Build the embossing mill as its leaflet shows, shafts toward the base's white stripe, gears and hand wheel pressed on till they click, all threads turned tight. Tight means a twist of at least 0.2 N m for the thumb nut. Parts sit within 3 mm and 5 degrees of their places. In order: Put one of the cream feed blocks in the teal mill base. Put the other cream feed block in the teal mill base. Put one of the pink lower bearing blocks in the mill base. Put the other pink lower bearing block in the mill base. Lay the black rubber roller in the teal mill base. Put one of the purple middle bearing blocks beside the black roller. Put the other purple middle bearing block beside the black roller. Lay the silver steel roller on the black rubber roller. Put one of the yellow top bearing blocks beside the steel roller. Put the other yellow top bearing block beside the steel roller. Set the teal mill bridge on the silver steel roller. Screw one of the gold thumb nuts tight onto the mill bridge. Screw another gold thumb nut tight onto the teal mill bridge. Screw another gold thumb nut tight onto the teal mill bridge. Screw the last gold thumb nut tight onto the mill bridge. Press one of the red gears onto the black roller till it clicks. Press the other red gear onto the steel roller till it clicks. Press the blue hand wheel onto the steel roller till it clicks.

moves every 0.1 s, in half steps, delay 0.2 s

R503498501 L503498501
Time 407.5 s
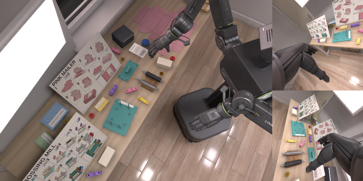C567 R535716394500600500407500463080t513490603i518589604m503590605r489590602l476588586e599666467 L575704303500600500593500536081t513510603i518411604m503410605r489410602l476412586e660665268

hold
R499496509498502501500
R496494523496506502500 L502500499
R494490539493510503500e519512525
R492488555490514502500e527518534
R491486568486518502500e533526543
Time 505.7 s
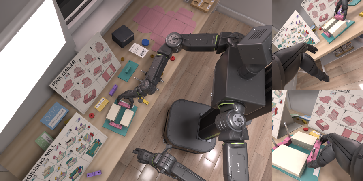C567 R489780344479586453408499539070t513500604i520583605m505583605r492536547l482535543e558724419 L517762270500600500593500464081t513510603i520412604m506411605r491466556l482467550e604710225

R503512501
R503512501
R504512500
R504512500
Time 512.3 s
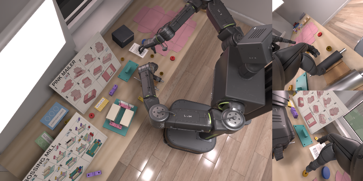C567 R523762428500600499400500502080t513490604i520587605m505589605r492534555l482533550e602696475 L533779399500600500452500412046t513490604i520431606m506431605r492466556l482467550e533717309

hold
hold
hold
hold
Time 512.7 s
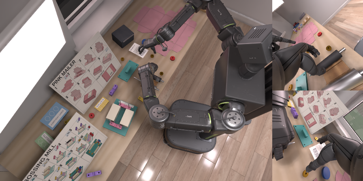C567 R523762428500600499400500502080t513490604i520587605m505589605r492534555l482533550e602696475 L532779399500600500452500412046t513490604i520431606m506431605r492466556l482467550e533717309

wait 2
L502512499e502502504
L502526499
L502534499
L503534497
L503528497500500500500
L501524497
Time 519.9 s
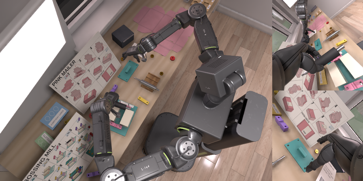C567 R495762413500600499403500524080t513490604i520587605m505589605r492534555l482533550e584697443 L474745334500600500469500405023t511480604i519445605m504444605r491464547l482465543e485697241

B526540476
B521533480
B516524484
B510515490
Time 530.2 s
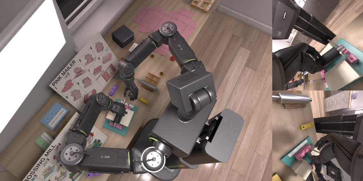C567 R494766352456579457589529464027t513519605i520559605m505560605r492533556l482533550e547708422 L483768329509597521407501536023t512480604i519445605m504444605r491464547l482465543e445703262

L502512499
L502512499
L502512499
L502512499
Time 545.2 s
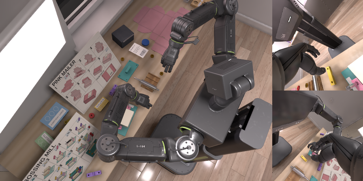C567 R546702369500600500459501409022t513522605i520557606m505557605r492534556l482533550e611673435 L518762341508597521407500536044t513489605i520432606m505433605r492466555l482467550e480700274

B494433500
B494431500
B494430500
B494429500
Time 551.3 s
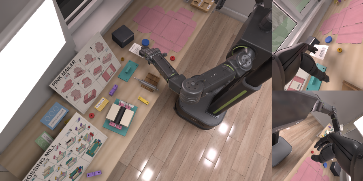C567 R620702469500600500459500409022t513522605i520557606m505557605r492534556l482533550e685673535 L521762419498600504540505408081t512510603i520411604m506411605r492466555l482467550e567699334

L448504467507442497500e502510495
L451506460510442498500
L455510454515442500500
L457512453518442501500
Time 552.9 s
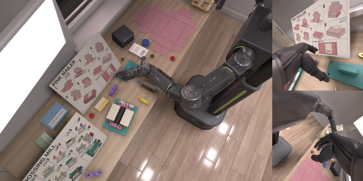C567 R620702468500600500459500409022t513522605i520557606m505557605r492534556l482533550e685673535 L487770390478593529596514525081t512510603i520411604m506411606r492466555l482467550e569707330

L460512454518442501500
L460512456518442501500
L462512455518444501500
L461510458518444501500
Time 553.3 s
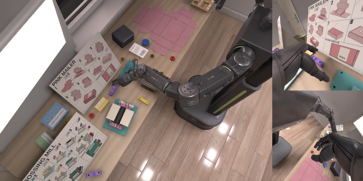C567 R620702469500600500459500409022t513522605i520557606m505557605r492534556l482533550e685673535 L479772381467589530581510558081t512510603i520411604m506411606r492466555l482467550e567708334

L464512459516446502500
L471518466513456501500
L482526477509470501500
L492520490504484500500
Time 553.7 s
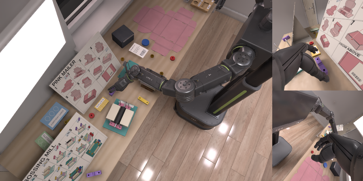C567 R620702469500600500459500409022t513522605i520557606m505557605r492534556l482533550e685673535 L472774373457586527557503582081t512510603i520411604m506411606r492466555l482467550e563711340

L498510496
hold
hold
hold
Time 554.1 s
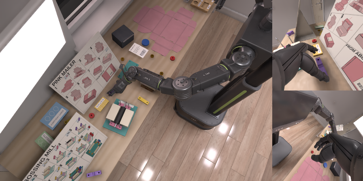C567 R620702469500600500459500409022t513522605i520557606m505557605r492534556l482533550e685673535 L470778371454585525548500588081t512510603i520411604m506411606r492466555l482467550e562713344

hold
hold
L503496501
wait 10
L503516501e497504510
L503532501e494508517
L503540501
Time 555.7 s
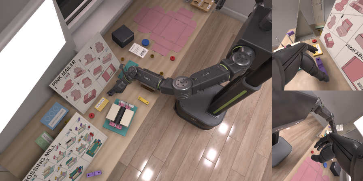C567 R620702469500600500459500409022t513522605i520557606m505557605r492534556l482533550e685673535 L470778371454585525548500588081t512510603i520411604m506411606r492466555l482467550e562713344

L503540501
L503536501
L503530501
L503518501
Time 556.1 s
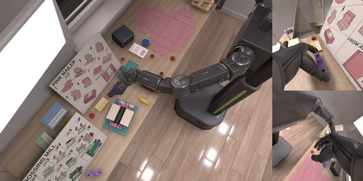C567 R620702469500600500459500409022t513522605i520557606m505557605r492534556l482533550e685673535 L470785371454585525548500588081t512510603i520411604m506411606r492466555l482467550e561715346

hold
hold
hold
hold
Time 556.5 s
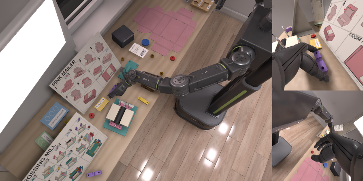C567 R620702469500600500459500409022t513522605i520557606m505557605r492534556l482533550e685673535 L470788372454585525548500588081t512510603i520411604m506411606r492466555l482467550e560718348

Lt500492502i500505501m500503500
Lt500490502i500507501m500505500
Lt500491501i500506501
Lt500499500i500502500m500504500
Lt500502500i499500500m500504500
Lm500504500
Lm500505500
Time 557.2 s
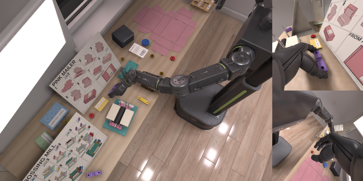C567 R620702469500600500459500409022t513522605i520557606m505557605r492534556l482533550e685673535 L470788372454585525548500588075t512504604i520416605m505416605r492466555l482467550e560718348

Lt500490501i500505501m500502500
Lt500481502i500509502m500506500r500500498l500500498
Lt501475501i500512502m500509500
Lm500511500r500500498
Li499513501r500500498l501500498
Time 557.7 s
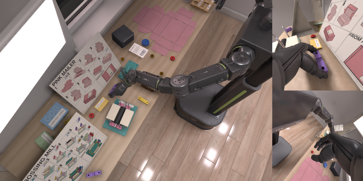C567 R620702469500600500459500409022t513522605i520557606m505557605r492534556l482533550e685673535 L470788372454585525548500588072t512502605i520417606m505418605r492466554l482467549e560718348

Lr500500498
Li499512501r500500498l500500498
hold
Lr500500498l500500498
L504494498
L504474500
L505450502500504500500r500499498l500499499
L516436513500516500500
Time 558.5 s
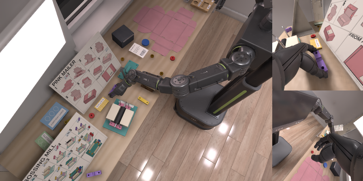C567 R620702469500600500459500409022t513522605i520557606m505557605r492534556l482533550e685673535 L470788372454585525548500588071t513502605i520418605m506418605r492466550l482467545e560717348

L530434527500530500500
L544442538500544500500
L550448544500552500500
L554452547502556499500r500499499l500499499
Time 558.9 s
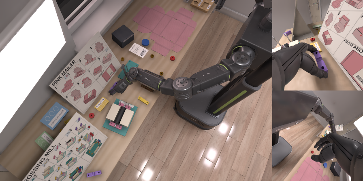C567 R620702469500600500459500409022t513522605i520557606m505557605r492534556l482533550e685673535 L472779374457585529555500583071t513502605i520418605m506418605r492465548l482466544e562713342

L555454549502558499500
L555454551502558499500e529480456
L555454551501558502500e524482464
L555454551501558502500e523482467
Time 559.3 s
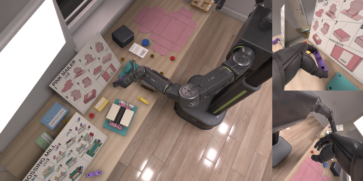C567 R620702469500600500459500409022t513522605i520557606m505557605r492534556l482533550e685673535 L481771382468586541579500562071t513502605i520418605m506418605r492464547l482465543e568709331

L555454551502558499500
L554454553502558499500
L554454553502558499500
L554454553500558500500
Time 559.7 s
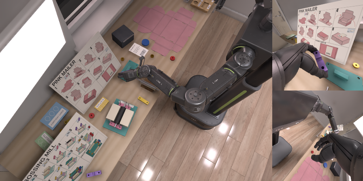C567 R620702469500600500459500409022t513522605i520557606m505557605r492534556l482533550e685673535 L491763391483585549595500531071t513502605i520418605m506418605r492464547l482465543e573706325

L554454553500558500500
L554454553502558499500
L554452553503558501500
L552452552503556501500
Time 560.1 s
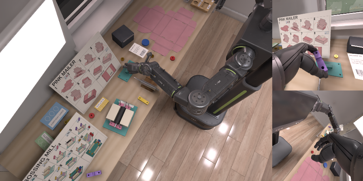C567 R620702469500600500459500409022t513522605i520557606m505557605r492534556l482533550e685673535 L501755400502586552600500497071t513502605i520418605m506418605r492464547l482465543e575705323

L551456551502554499500
L542464544502546499500
L533472532502534499500
L521484520500520500500
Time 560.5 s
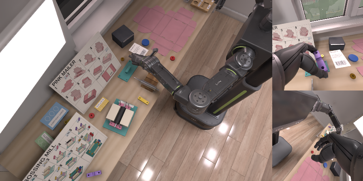C567 R620702468500600500459500409022t513522605i520557606m505557605r492534556l482533550e685673535 L510748409518585549593500464071t513502605i520418605m506418605r492464547l482465543e574703324

L512492508500510500500
hold
hold
hold
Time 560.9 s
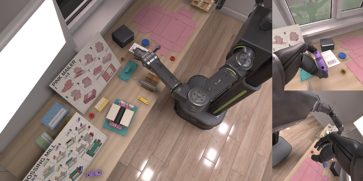C567 R620702469500600500459500409022t513522605i520557606m505557605r492534556l482533550e685673535 L515744413526585545587500450071t513502605i520418605m506418605r492464547l482465543e573703325

hold
B499505500
B497513500
B495522500
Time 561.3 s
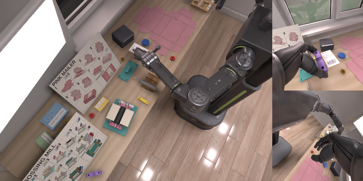C567 R620702469500600500459500409022t513522605i520557606m505557605r492534556l482533550e685673535 L515744413526585545586500449071t513502605i520418605m506418605r492464547l482465543e573703325

B493531500
B491540500
B489548501
B487553501
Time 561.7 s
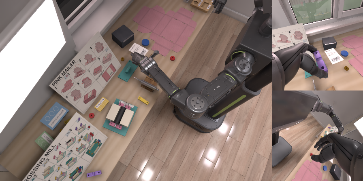C567 R617702459500600500459500409022t513522605i520557606m505557605r492534556l482533550e682673526 L511744403526585545586500449071t513502605i520418605m506418605r492464547l482465543e570703316

L501498497t500479501m500511500 B486558500
B486562500
B486565500
B485566500
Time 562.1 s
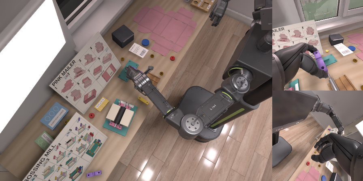C567 R609702435500600500459500409022t513522605i520557606m505557605r492534556l482533550e675673504 L504744380526585545586500450071t512502605i520418605m506418605r492464547l482465543e563703294

B485565500
B485563501
B486560501
B487556500
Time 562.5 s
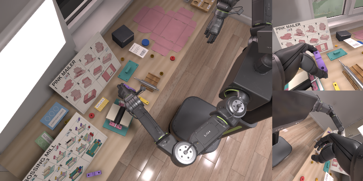C567 R599702407500600500459501409022t513522605i520557606m505557605r492534556l482533550e665673477 L494744352526585545586500450071t512502605i520418605m506418605r492464547l482465543e554703267

B488550500
B490544500
B492536500
B494527500
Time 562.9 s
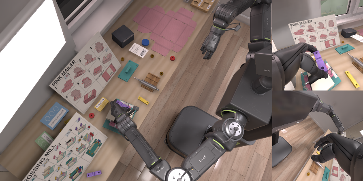C567 R592702384500600501459501409022t513522605i520557606m505557605r492534556l482533550e657673453 L486744328526585546586500450071t512502605i520418605m506418605r492464547l482465543e546703243

Lt502479501 B496518501
L504496505 B498509500
hold
hold
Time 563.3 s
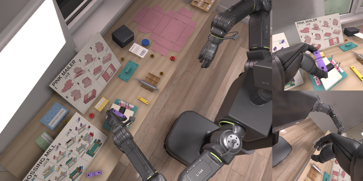C567 R588702373500600501459501409022t513522605i520557606m505557605r492534556l482533550e653673441 L483744318526585546586500450071t512502605i520418605m506418605r492464547l482465543e542703231

hold
hold
L490512487500494500500
L480528478500486500500
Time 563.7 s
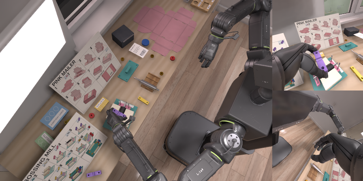C567 R589702374500600500459500409022t513522605i520557606m505557605r492534556l482533550e653673440 L483744319526585545586500450071t513502605i520418605m506418605r492464547l482465543e541703230

L470548469500480500500
L467558466500478500500
L474560474500484500500
L485550485501490502500
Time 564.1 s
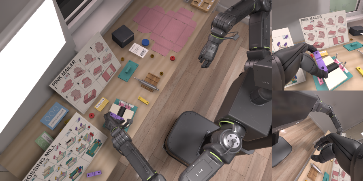C567 R589702374500600500459500409022t513522605i520557606m505557605r492534556l482533550e653673440 L479750315523585547590500457071t513502605i520418605m506418605r492464547l482465543e542704230

L495532493
hold
hold
hold
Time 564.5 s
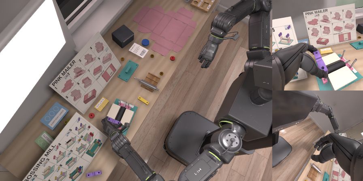C567 R588702374500600500459500409022t513522605i520557606m505557605r492534556l482533550e653673440 L476758312519585549593500462071t513502605i520418605m506418605r492464547l482465543e542706230

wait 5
L504498500497500499500
L505502502496500500500
L505504502494500500500
L503508503494500500500
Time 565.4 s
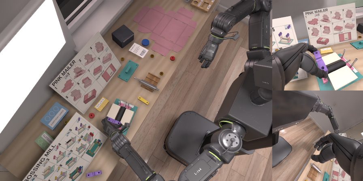C567 R589702374500600500459500409022t513522605i520557606m505557605r492534556l482533550e653673440 L476759312520585548593500463071t513502605i520418605m506418605r492464547l482465543e542706230

L503510503
L503512501
L504512500
L504512498
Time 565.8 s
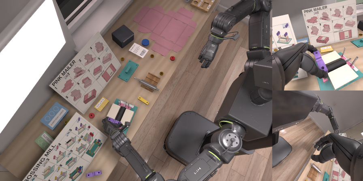C567 R589702374500600500459500409022t513522605i520557606m505557605r492534556l482533550e653673440 L476761312520587546593499463071t513502605i520418605m506418605r492464547l482465543e541706231

L502512499
L502512499
L503510501
L503510501
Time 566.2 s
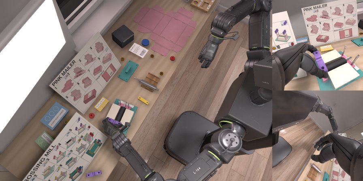C567 R589702374500600500459500409022t513522605i520557606m505557605r492534556l482533550e653673440 L476763312520587546593499463071t513502605i520418605m506418605r492464547l482465543e541707231

L503512501
L504512498
L504512498
L502510499
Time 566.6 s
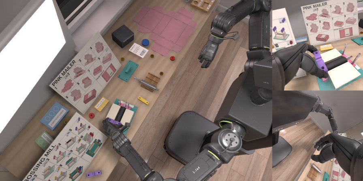C567 R589702374500600500459500409022t513522605i520557606m505557605r492534556l482533550e653673440 L476766312520587546593499463071t513502605i520418605m506418605r492464547l482465543e540707232

L503512501
L502512499
L502512499
L502512499
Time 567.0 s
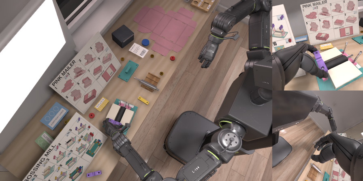C567 R589702374500600500459500409022t513522605i520557606m505557605r492534556l482533550e653673440 L476768312520587546593499462071t513502605i520418605m506418605r492464547l482465543e540708232

L504510498
L504510498
L502512499
L503512501
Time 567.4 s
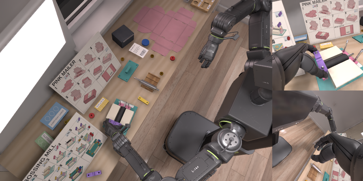C567 R588702374500600500459500409022t513522605i520557606m505557605r492534556l482533550e653673440 L476770312520587546593499463071t513502605i520418605m506418605r492464547l482465543e540709233

L503512501
L504512498
L504512498
L502512499
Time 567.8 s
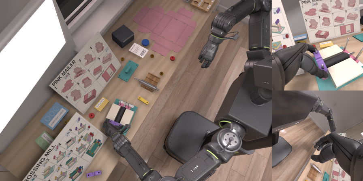C567 R589702374500600500459500409022t513522605i520557606m505557605r492534556l482533550e653673440 L476773312520587546593499463071t513502605i520418605m506418605r492464547l482465543e539709233

L503512501
L503512501
L504510500
L504510500
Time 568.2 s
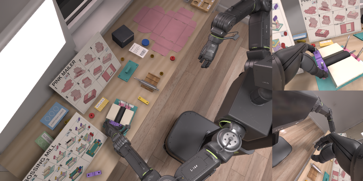C567 R589702374500600500459500409022t513522605i520557606m505557605r492534556l482533550e653673440 L476776312520587546593499463071t513502605i520418605m506418605r492464547l482465543e539710234

L504510500e494498507
L502508499
L502504499
hold
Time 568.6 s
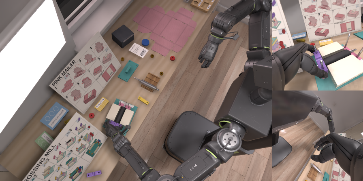C567 R588702374500600500459500409022t513522605i520557606m505557605r492534556l482533550e653673440 L476778312519587546593499463071t513502605i520418605m506418605r492464547l482465543e539711234

hold
Lt500482500
Lt500492501i499505501m500505500
Lt500501500i500499500m500499500
hold
Lt500501500i500498500m500498500
Lt500501500i500498500m500498500
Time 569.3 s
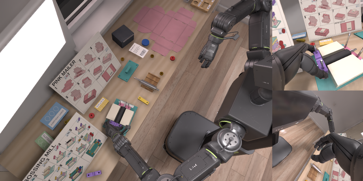C567 R589702374500600500459500409022t513522605i520557606m505557605r492534556l482533550e653673440 L476778312519587546593499463075t513504604i520417605m506417605r492464547l482465543e538710235

L503500501t500503500i500497500m500496500
Lt500505499i499497499r500500503l500501503
Lt500505499i499498499m499497500r500501503
Lr500502506l501502505
Lt500501500l500500503
Lr500500503l500500502
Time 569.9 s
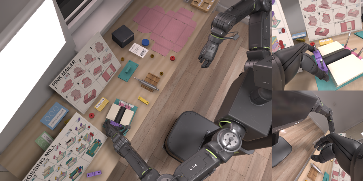C567 R589702374500600500459500409022t513522605i520557606m505557605r492534556l482533550e653673440 L476778312519587546593499463081t513510604i520411604m506412605r492465549l482466545e538710235

Lt500499501r500500502l500500501
Ll500500501
hold
Lr500500501l501501502
L504498498t500499500m500501500
L502478495t500501500i500498500m500499500
L502448488
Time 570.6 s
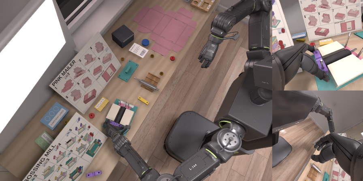C567 R589702374500600500459500409022t513522605i520557606m505557605r492534556l482533550e653673440 L476778312519587546593499463081t513510603i520412605m505411605r492466555l482467550e538710235

L494424470500496500500
L485418448500490500500
L469444413500480500500
L458482381500470500500i500501500
